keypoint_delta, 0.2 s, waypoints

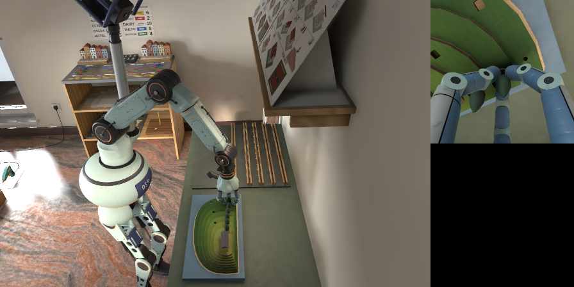R 0 1022 1021, 1 100 0, 89 -1 46, 9, tips 0 -11 146, 11 6 146, -11 7 146. Base. Camera 1909, -3 57 82, 100 6 0

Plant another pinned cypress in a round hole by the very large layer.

R502501500508500504493500496t500507497i490494494m510495495 B500500500
